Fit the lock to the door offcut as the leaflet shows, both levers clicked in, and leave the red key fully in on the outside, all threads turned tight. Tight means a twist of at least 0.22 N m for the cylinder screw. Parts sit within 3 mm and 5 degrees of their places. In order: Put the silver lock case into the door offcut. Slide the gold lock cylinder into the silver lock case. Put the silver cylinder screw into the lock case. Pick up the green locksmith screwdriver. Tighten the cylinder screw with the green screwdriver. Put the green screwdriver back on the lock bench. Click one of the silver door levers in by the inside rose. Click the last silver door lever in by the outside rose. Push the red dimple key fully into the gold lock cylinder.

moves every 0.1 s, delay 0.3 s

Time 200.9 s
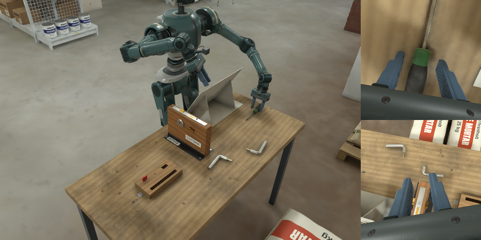C537 R537665547553583482468500405026e445647589 L627775647486598484424500565050e616698725

hold
hold
hold
L500500499500500500460
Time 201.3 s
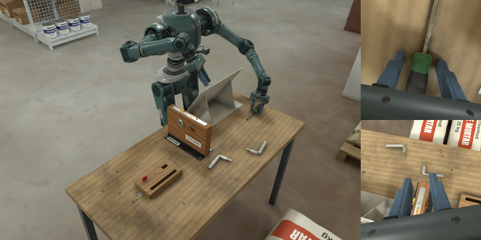C537 R537665547553583482468500405026e445647589 L627778647486598484424500565050e615699724

L500500499500500500460
L500500500500500500460
L500500500500500500462
hold
hold
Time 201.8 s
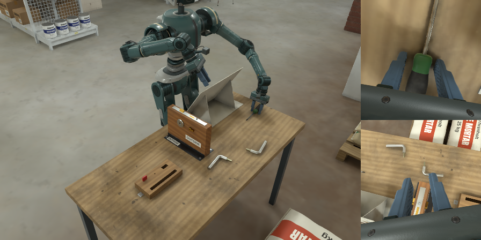C537 R537665547553583482468500405026e445647589 L627778646486598484424500565034e615699724

L500498500
L500488500500499500500
L500476499501497501500
L500470497502489503500
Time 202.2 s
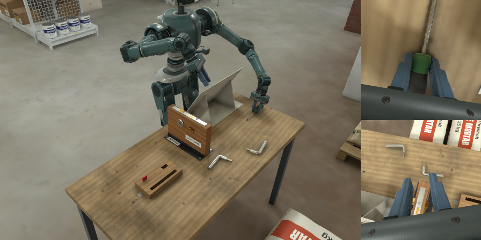C537 R537665547553583482468500405026e445647589 L627778646486598484424500565026e615699724

L499469494504480506500
L498474493505476508500
L497478493506474508500
L497481494506474508500
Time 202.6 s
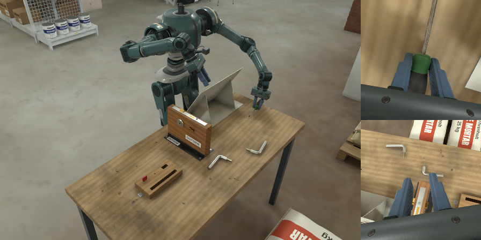C537 R537664547553583482468500405026e445647589 L627766645485598485414495552026e618695725

R501500502500500500535 L497483494505474508500
R506503511500499499500 L497484494505474508500
R513506522500497498500 L497484494506474508500
R520509535501496497500 L496484495506474509500
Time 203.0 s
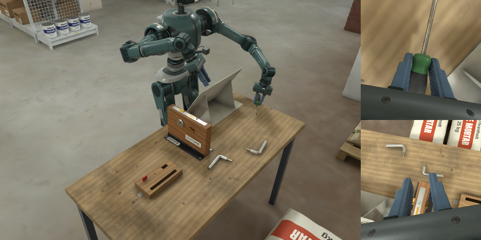C537 R537665547553583482468500405030e445647589 L625758642478597485403480514026e618692723

R525510546501495497500 L495485495505473509500
R526510553501493496500 L495485495506473509500
R525509556501492496500 L495484495506474509500
R523509557502492496500e505497499 L495484495506474509500
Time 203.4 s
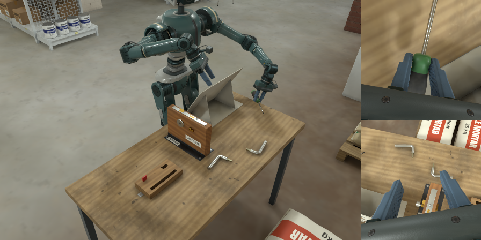C537 R545668561557581486473502404061e445648588 L624751640472595483409469474026e619691722

R522509558503492496500 L494484496505474509500
R522508558503493496500 L494483496505474509500
R522509558503493496500 L492481496506474510500
R523511557502493496500 L491480495506474510500
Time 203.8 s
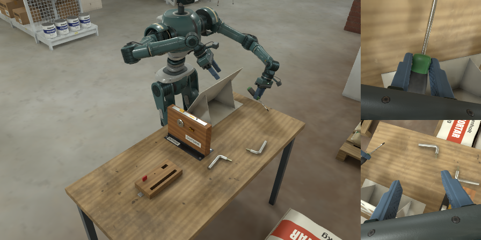C537 R555672585563578494485505401061e448648588 L621744638467592479431461439026e619690722

R525513555502494496500 L490478496505474510500
R528514552502495496500e534494495 L489476496505475511500
R531516550501496496500e542493497 L487472496505475511500
R535520544500498496500 L484467496505475512500
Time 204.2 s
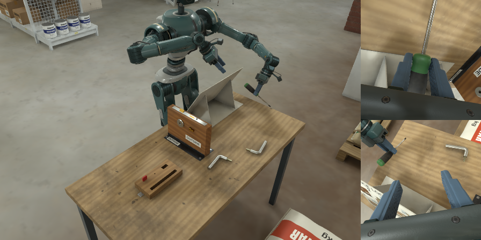C537 R565677610567574502494508401061e458647585 L618736636463589473466459415026e621689725

R539524538500499497500 L483464496505475512500
R538525526499499498500 L485466496505477511500
R534524516 L488471496505479510500
R525520507e528508505 L492479496504484507500
